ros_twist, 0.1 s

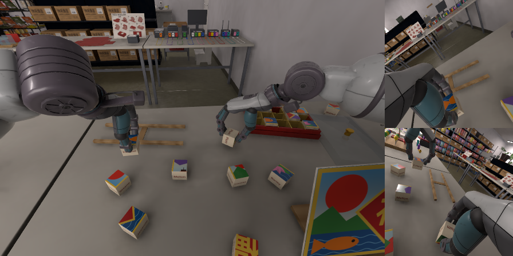R 617 -292 64, 0 16 -99, 78 61 10, 38, tips 22 29 153, 30 87 155, 6 87 155. L 639 30 120, 0 0 -100, -98 20 0, 40, tips 21 -28 153, 30 -88 155, 6 -88 154. Base. Camera 267 -28 430, 73 -25 -63, -33 -94 0

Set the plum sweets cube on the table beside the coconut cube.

right_twist: {linear: {x: -0.001, y: 0.001, z: -0.044}, angular: {x: 0.00, y: 0.00, z: 0.00}}
right_gripper: {position: 0.023}
right_thumb: {thumb_x: 0.000, thumb_y: 0.000, thumb_z: 0.000}
right_index: {index_x: 0.000, index_y: 0.000, index_z: 0.000}
right_middle: {middle_x: 0.000, middle_y: 0.000, middle_z: 0.000}
left_twist: {linear: {x: 0.000, y: 0.000, z: 0.000}, angular: {x: 0.00, y: 0.00, z: 0.00}}
left_gripper: {position: 0.025}
left_thumb: {thumb_x: 0.000, thumb_y: 0.000, thumb_z: 0.000}
left_index: {index_x: 0.000, index_y: 0.000, index_z: 0.000}
left_middle: {middle_x: 0.000, middle_y: 0.000, middle_z: 0.000}
cmd_vel: {linear: {x: 0.000, y: 0.000}, angular: {z: 0.00}}
